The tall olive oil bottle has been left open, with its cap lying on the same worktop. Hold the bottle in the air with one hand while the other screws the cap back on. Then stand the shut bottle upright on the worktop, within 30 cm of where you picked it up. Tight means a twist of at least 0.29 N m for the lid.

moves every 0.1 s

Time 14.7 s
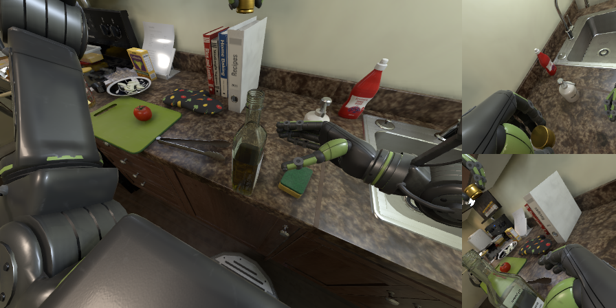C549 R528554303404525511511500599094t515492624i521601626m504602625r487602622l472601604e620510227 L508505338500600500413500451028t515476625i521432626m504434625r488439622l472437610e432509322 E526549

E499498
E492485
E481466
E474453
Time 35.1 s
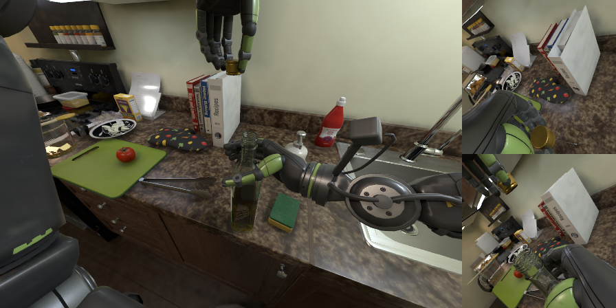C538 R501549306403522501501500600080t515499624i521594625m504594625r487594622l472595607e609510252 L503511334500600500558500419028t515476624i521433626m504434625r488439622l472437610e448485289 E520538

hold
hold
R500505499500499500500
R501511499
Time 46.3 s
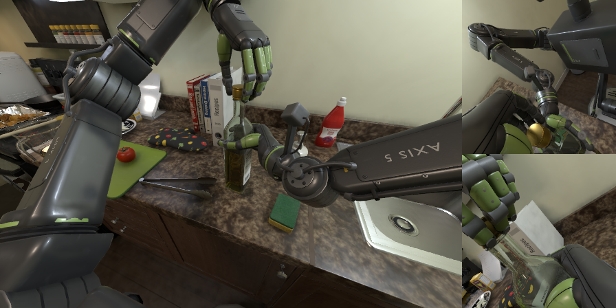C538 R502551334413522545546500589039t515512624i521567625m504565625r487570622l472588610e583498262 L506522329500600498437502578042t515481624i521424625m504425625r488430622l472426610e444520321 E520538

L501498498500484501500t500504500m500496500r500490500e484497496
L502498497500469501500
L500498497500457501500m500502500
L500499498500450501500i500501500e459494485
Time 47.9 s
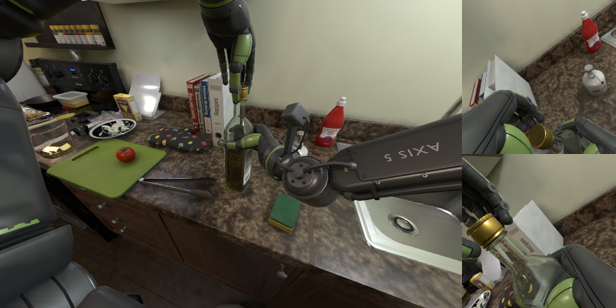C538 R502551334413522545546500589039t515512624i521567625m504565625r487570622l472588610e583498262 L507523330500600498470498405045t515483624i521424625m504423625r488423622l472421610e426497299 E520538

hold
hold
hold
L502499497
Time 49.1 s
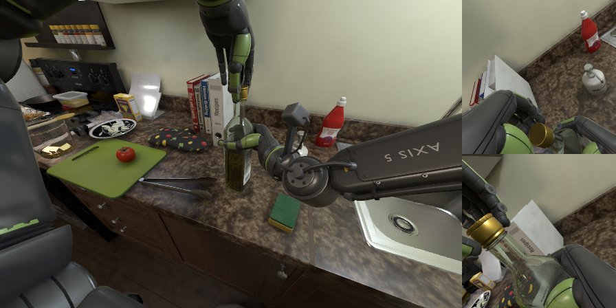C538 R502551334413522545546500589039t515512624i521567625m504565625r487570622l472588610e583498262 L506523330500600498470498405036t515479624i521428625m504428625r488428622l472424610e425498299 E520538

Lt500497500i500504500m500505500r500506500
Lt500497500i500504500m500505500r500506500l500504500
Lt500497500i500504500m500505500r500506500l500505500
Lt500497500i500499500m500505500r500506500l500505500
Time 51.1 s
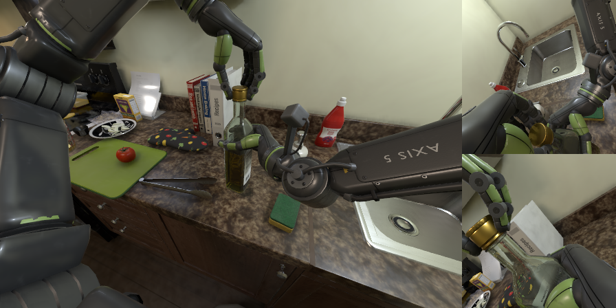C538 R502551334414522545546500589039t514512624i521567625m504565625r487570622l472588610e583498262 L506523329500600498400500491024t516472624i522432626m504435626r488440622l473438610e421515312 E520538

L499500498500535500500t502470488m501512495e519508513
L500501498500531500500
L500500497500526500500
L500500497500516500500t496470488i499520493m501509496
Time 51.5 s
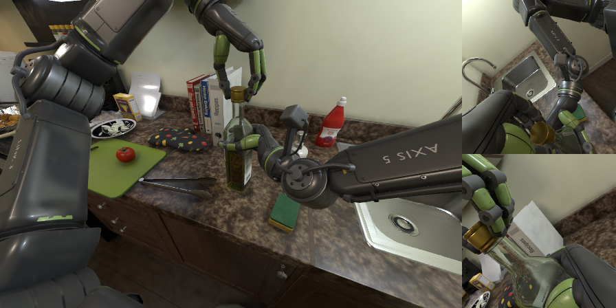C538 R501551334414522546547499588039t513511624i521567625m504564625r487571622l472588610e583498262 L506523329500600497408502538023t521472624i521432626m504437625r488440622l473438610e429519317 E520538

hold
hold
L500500497501506501500t494470488i500521493m501507497
L500500497501512501500
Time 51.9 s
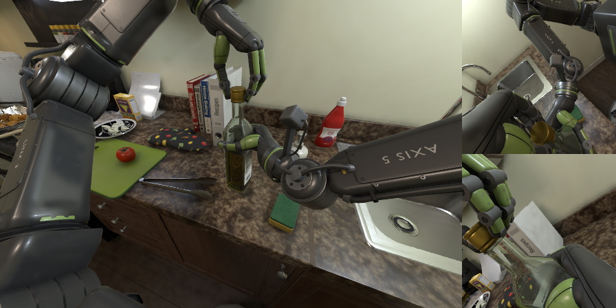C538 R501551334414522546547499588039t513512624i521567625m504564625r487571622l472588610e582498262 L506523329501600497409502542023t521472624i521431626m504437624r488440622l473438610e431519318 E520538

Rt506525497i499486496m501489495r501493498 L501500497500514501500t493470488
L501500498500513501500
L500500497501509500500t492470488m501507498
hold
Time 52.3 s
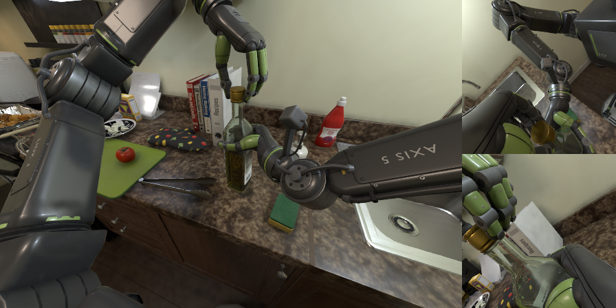C538 R501551334414522546547499588039t513512624i521566625m504564625r488570621l472588610e582498262 L506523329501600497418502557022t520472624i521431626m504438624r488440622l473438610e435520319 E520538

hold
Rt507525497i499487497 Lt491471488
L500500497500502501500
L501500498500506501500e506497500
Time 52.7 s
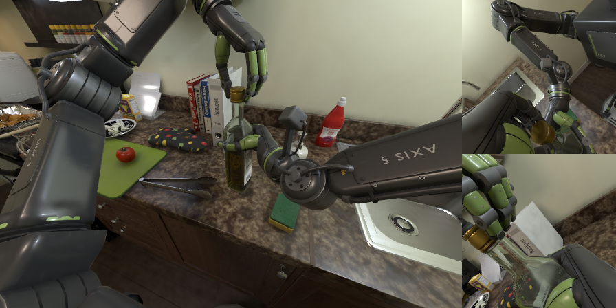C538 R501551334414522546547498588039t514512624i520566625m504564625r488570621l472588610e582498262 L506523329501600497419502558022t518471624i521431626m504438625r488440622l473438610e435520319 E520538

L501500497501510501500
L500500497
Rt508525497l499502500 Lt491471488i500522493
L499500497500502501500
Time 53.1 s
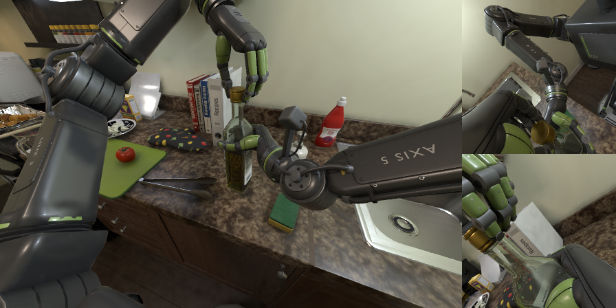C538 R501551334414522547547498588038t514512624i520567625m505564625r488570621l472588610e582498262 L506523329500600497423502564022t518472624i521431626m504438625r488440622l473438610e437519319 E520538

Rm500490496l500501500
Rl501499500
hold
Rm500490495l500501500 L500500497501505501500
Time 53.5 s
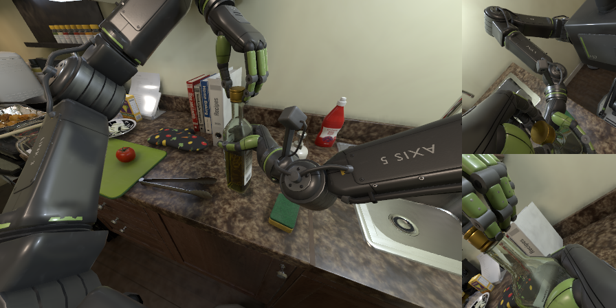C538 R501551334414522547547498588038t514512624i520566625m504564625r488570621l473586610e582498262 L506523329500600497424502565022t518472624i521431626m504438625r488440622l473438610e437519320 E520538

L500500497501509501500t490471488
hold
L500500496500504501500
Lt514477491i498519494m500506498r500504500l500503500
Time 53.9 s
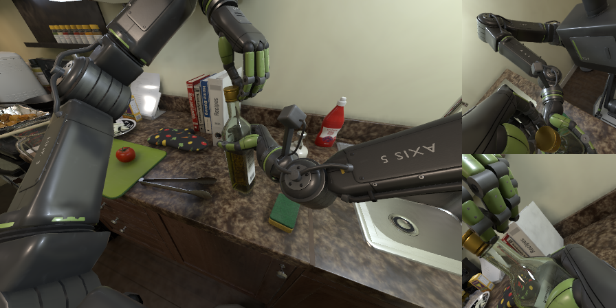C538 R501551334414523546547498588038t514512624i520567625m504563625r488569621l473590609e582497262 L506523329500600497429502571000t503453616i522442623m505443623r488440622l473438610e440519320 E520538

L499499498501500501500t514487496l500504500
L499499499t511489496i499512496m500506498
Rt510526497m501491496r500495499l498499500 L501498501t508499501i500503499m500499500r500495500l499495501
L504496503t507520506i500487501m499488501r500487500l499483501
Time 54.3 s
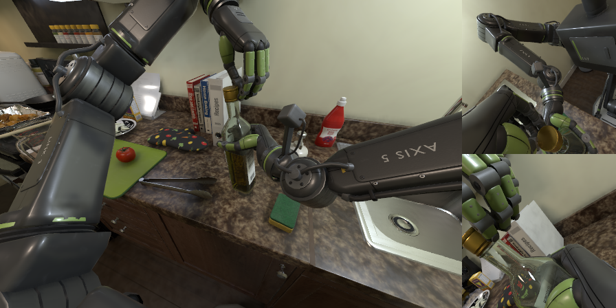C538 R501551334414524545546498589038t514512624i520567625m504563625r488569621l473590609e582497262 L506523329500600497430502571000t506452617i521443624m505442624r488442622l472441610e441519320 E520538

L505492503501497501500t506534507i500478502m499482501r500477500l500482501
L504489502501495501500t506536505i500477501m500479501l501482499
L502485501502492500500t508530502i500487501r500488499
Rt503524497i501485496r500495498l501502499 L502483500502490500500t505513500i500495500m500493500l500493498
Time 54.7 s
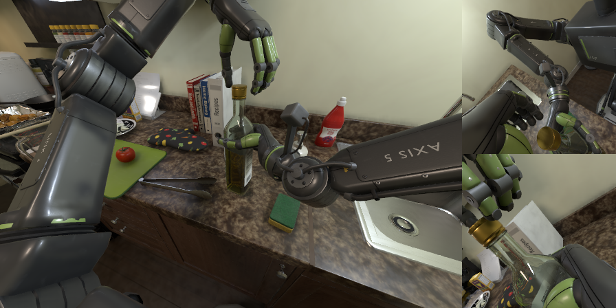C538 R502551334414522545546500589038t519513624i520568625m504563625r487568621l472586610e583498262 L508518331500600498424501565059t515492624i521418625m504419625r488419622l473417610e443517319 E520538

L501483499502489500500t501501500l500497499
R500498498499500500500t502524497i500484496r500494498l500504499 L501485499501491500500t499495500r500499500
R501498498 L501488499501493500500
L502492498501495500500
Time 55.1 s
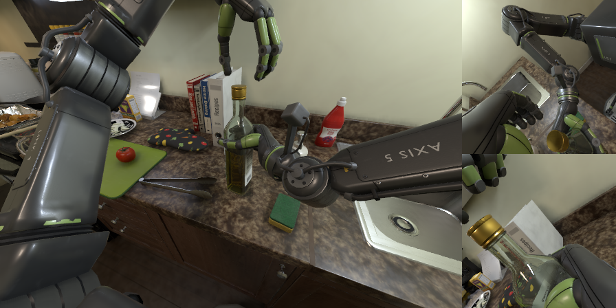C538 R502551334413522545546501589037t518513624i520567625m504563625r487568621l472589609e583498262 L508513332500600499417500556057t515489624i521418625m504418625r487418621l472415609e443513317 E520538

Rt502524497i501485496r500495499l500501500
L501497498
hold
Rt502524497r501494498 L500499498
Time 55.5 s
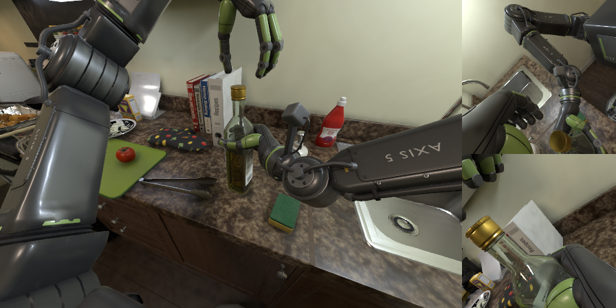C538 R502551334413522545546501589037t517513624i521567625m504564625r487569622l472589609e583498262 L509512332500600500416500555057t515489624i521418625m504418625r487417621l472415609e443512317 E520538

L499499498500499500500
R501503498500500500500 L494499499500497500500
R501508498e506513511 L488498499500495500500e486499497
R501513499501500501500e511521516 L480497500500492500500e478499495
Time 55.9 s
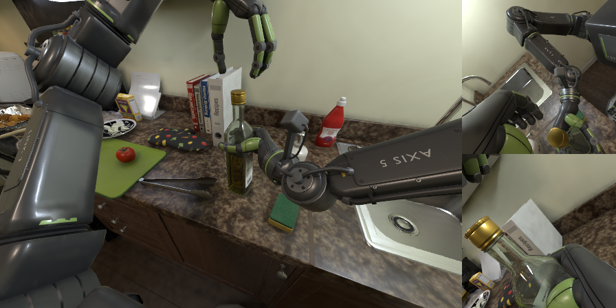C538 R502554334413521545546500589037t516513624i521567625m504564625r488569621l472589609e584501264 L505512332500600500413500550056t515489624i521418625m504418625r487417621l472415609e440512316 E520538

R502514499 L473496501500488500500
R502514498501500501500t501524498i499486497l500499500 L468496501500486500500
R502512498501500501500 L465496501500485500500
R501509498 L468496501500486500500
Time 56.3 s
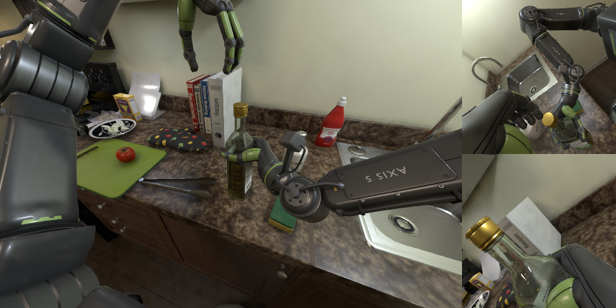C538 R502560334413518545546500589038t515513624i520568625m504564625r488569621l472588609e587508269 L492511333500600500406500533056t515489624i521418625m504418625r487417621l472415609e427514313 E520538

R501505498t502524497i500484496l500499500 L473496501500488500500
R501503498 L481497500500491501500
R501503498 L488498499500494501500
hold
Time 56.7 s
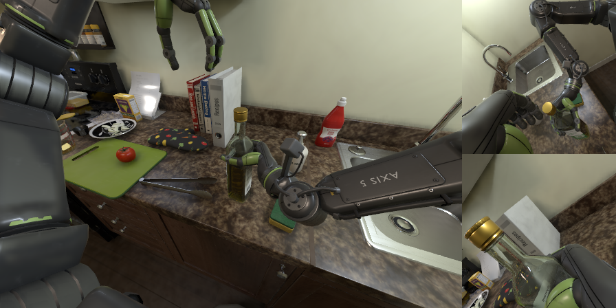C538 R502562334413518545546500589038t515513624i520568625m504564625r487569621l472587609e587510271 L483510334500600499402500519056t515489624i521418625m504418625r487417621l472415609e419515311 E520538

R501499499l500499500
L501499498
hold
hold
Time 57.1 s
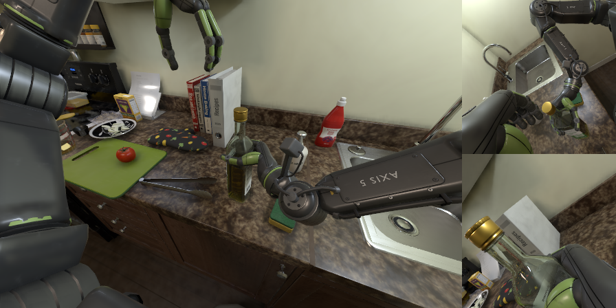C538 R502562334413518545546500589038t516513624i520568625m504564625r488569621l472586609e587510271 L483510334500600500402500519056t515489624i521418625m504418625r487417621l472415609e419515311 E520538

hold
L500499499
hold
hold
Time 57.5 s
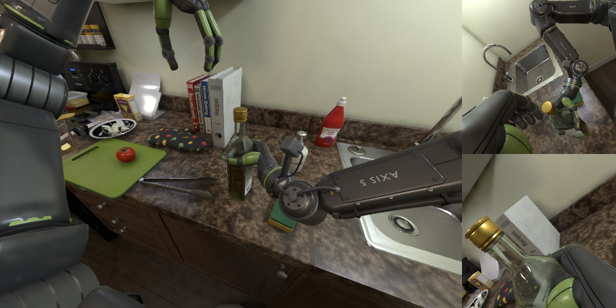C538 R502562334413519545546500589038t516513624i520568625m504564625r488569621l472586609e587510271 L483510334500600500402500519056t515489624i521418625m504418625r487417621l472415609e419516311 E520538

hold
R501500498501500501500t500512499i500492498m500496498r500497499e504506502
R502500498t499500500i500499500m500499500r500499500e506508502 Le499498498
R502500498500500500500t500498500i500502500m500502500r500502500l500501500e505505501
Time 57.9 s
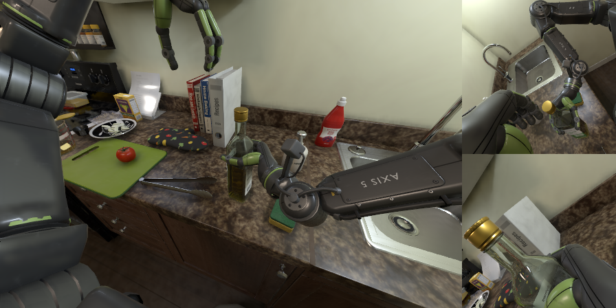C538 R503562334413517546546500589041t516510624i521569625m504565625r488570622l472586609e588512272 L483510334500600500402500519056t515489624i521418625m504418625r487417621l472415609e419515311 E520538

R502500498t500497500i500504500m500504500r500504500l501502500
Rt500492500i500515500m500513500r500514500l500506499 L500499499
Rt500479499i500529499m500532499r500524500l500513495
R502499499t500478498i500525500m500526501r500521500l500512495
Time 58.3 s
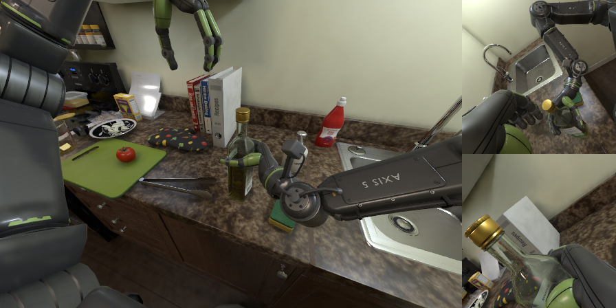C538 R503563334413518545546500589081t516495624i521593625m504588626r487590622l473596607e589512272 L483510335500600500402500519056t515489624i521418625m504418625r487417621l472415609e419515310 E520538

R502499498t500481496i500513500m500521499r500515499l500508496
R502499498t500489495i500505500r500509500l499506497
R502499498t500495497l499502499
R502499498t501500500i500501500m500501500
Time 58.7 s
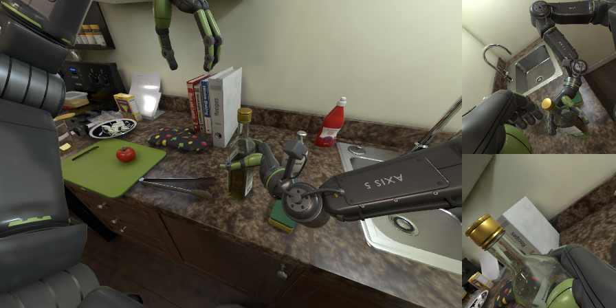C538 R504563333413518545546500589096t516480619i521602625m504602625r487602622l472602604e590512272 L483510334500600500402500519056t515489624i521418625m504418625r487417621l472415609e419515310 E520538

Rt501505502
R502498498t502508503
Rt500509503
Rt499509503
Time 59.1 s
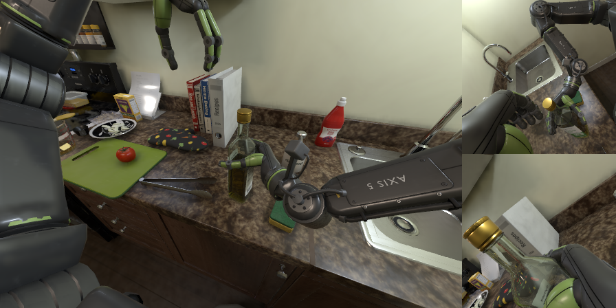C538 R504563333413518545546500589096t516489622i521602625m504602625r487602622l472601604e590512271 L483510334500600500402500519056t515489624i521418625m504418625r487417621l472415609e419515310 E520538

R501499499t499508503
Rt500507502
Rt500504501
Rt499501500
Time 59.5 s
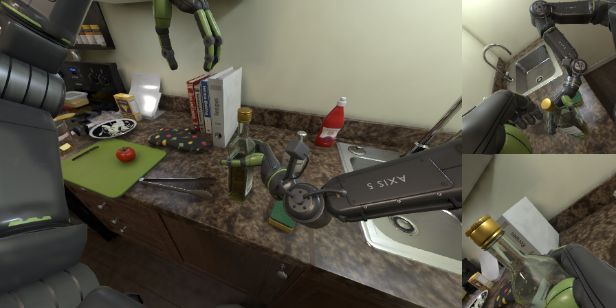C538 R504563333413518545546500589091t516496625i521602625m504602625r487602622l472601604e590512271 L483510334500600500402500519056t515489624i521418625m504418625r487417621l472415609e419515310 E520538

R506499496t499498499
R513498493t499496498
R520497489
R524497486t500496500
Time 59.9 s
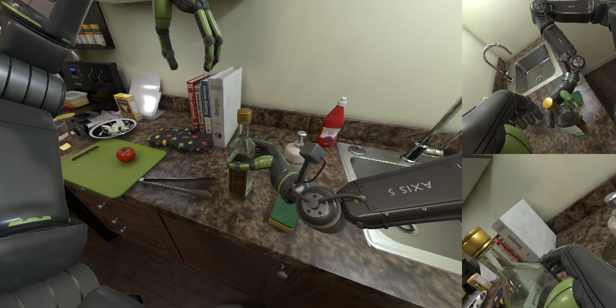C538 R509562331413518545546500589094t515493623i521601625m504602625r487602622l472601604e595512268 L483510334500600499402500519056t515489624i521418625m504418625r487417621l472415609e419515310 E520538

R527497484t500498501
R527497484t500501501
R526495486
R524493487500500499500
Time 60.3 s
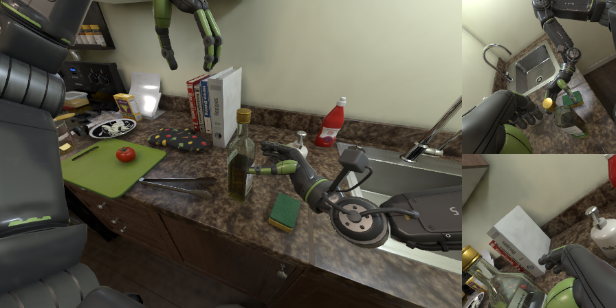C538 R520561325413518545546500589095t515492624i521601625m504602625r487602622l472601604e606512258 L483510334500600500402500519056t515489624i521418625m504418625r487417621l472415609e419515310 E520538

R518493489
R512494492
R506496496
hold
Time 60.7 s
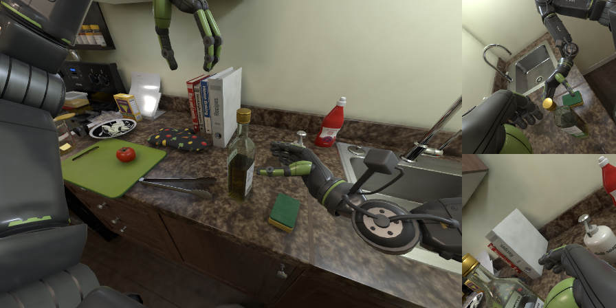C538 R525559322413518545546500589094t515492624i521601625m504602625r487602622l472601604e611512251 L483510335500600500402500519056t515489624i521418625m504418625r487417621l472415609e419515311 E520538

hold
hold
R501499499
R504497499
R510494498
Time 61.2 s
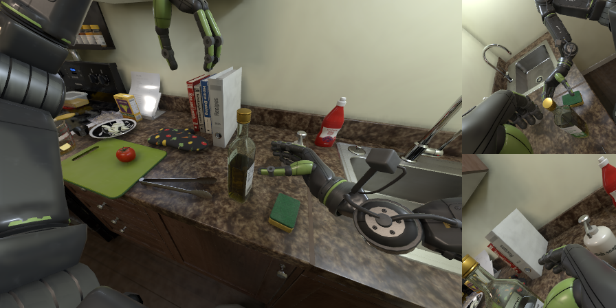C538 R526559322413518545546500589094t515492624i521601625m504602625r487602622l472601604e611512250 L483510335500600499402500519056t515489624i521418625m504418625r487417621l472415609e419515310 E520538

R517490497
R523487496
R524487497
R519489497
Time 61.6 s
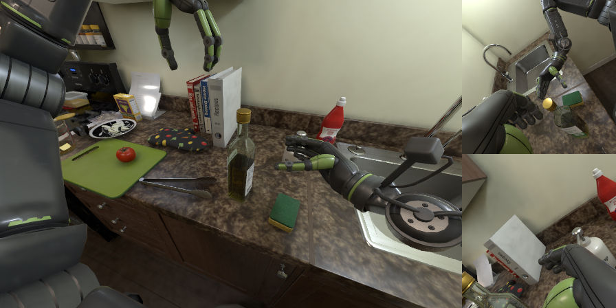C538 R535554321413518545546500589094t515492624i521601625m504602625r487602622l472601604e617512240 L483510334500600500402500519056t515489624i521418625m504418625r487417621l472415609e418515311 E520538

R512493498
hold
hold
hold
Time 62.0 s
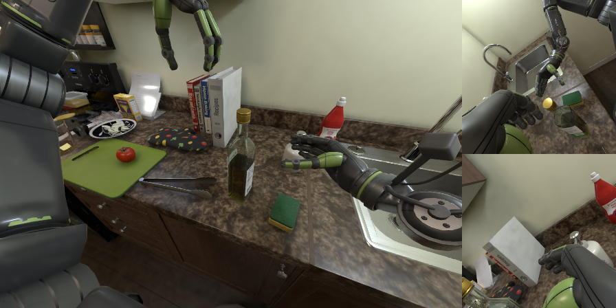C538 R537553321413518545546500589094t515492624i521601625m504602625r487602622l472601604e619513236 L483510335500600500402500519056t515489624i521418625m504418625r487417621l472415609e419515311 E520538

hold
hold
hold
hold
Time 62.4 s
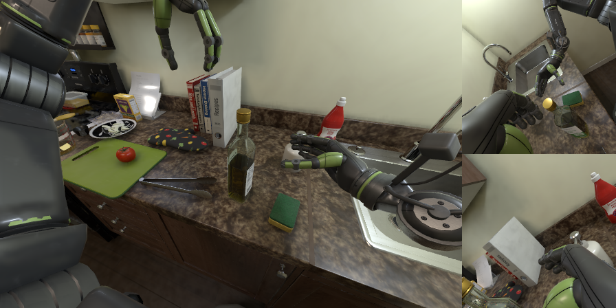C538 R537553321413518545546500589094t515492624i521601625m504602625r487602622l472601604e619513236 L483510335500600500402500519056t515489624i521418625m504418625r487417621l472415609e419515311 E520538

hold
hold
hold
hold
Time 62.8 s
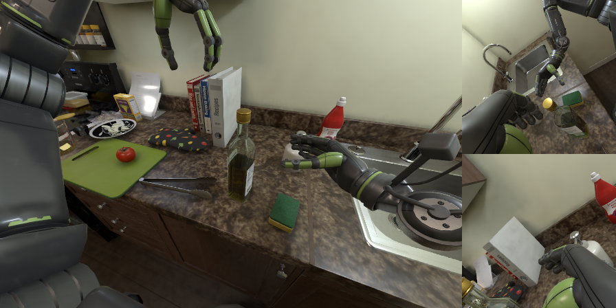C538 R537553321413518545546500589094t515492624i521601625m504602625r487602622l472601604e619513236 L483510335500600500402500519056t515489624i521418625m504418625r487417621l472415609e419515311 E520538

done
